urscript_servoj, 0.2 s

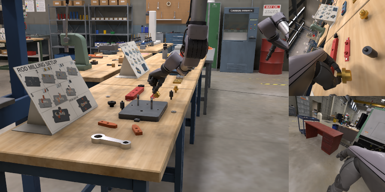R joints -6 2 123 141 96 -95, 419 -300 241, 34 -7 -94, -1 -100 7, 96, tips 15 -12 123, 26 105 124, 5 106 125, -16 106 122, -40 102 103. L joints -9 3 79 -42 -49 42, 382 395 60, -15 36 -92, -90 -43 -2, 1, tips 12 -35 124, 21 -57 125, 5 -44 65, -12 -41 57, -27 -39 53. Torso joints 737. Base. Camera -1193 472 440, 97 -1 -25, -1 -100 0
servoj([-0.1017, 0.0359, 2.1511, 2.4572, 1.6814, -1.6511]) # right
rq_move(0) # right
set_thumb([0.015, -0.012, 0.123]) # right
set_index([0.026, 0.105, 0.124]) # right
set_middle([0.005, 0.106, 0.125]) # right
set_ring([-0.016, 0.106, 0.122]) # right
set_little([-0.040, 0.102, 0.103]) # right
servoj([-0.1579, 0.0606, 1.3800, -0.7318, -0.8595, 0.7258]) # left
rq_move(253) # left
set_thumb([0.012, -0.035, 0.124]) # left
set_index([0.021, -0.057, 0.125]) # left
set_middle([0.005, -0.044, 0.065]) # left
set_ring([-0.012, -0.041, 0.057]) # left
set_little([-0.027, -0.039, 0.053]) # left
set_torso([0.737])
set_base([0.000, 0.000, 0.0000])

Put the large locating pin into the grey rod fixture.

servoj([-0.1015, 0.0338, 2.1504, 2.4544, 1.6800, -1.6514]) # right
servoj([-0.1927, 0.1787, 1.5236, -0.2343, -0.8697, 0.5394]) # left
rq_move(255) # left
set_thumb([0.020, -0.062, 0.113]) # left
set_index([0.019, -0.032, 0.112]) # left
set_middle([0.005, -0.044, 0.063]) # left
set_ring([-0.011, -0.041, 0.057]) # left
set_base([0.000, 0.000, -0.0001])
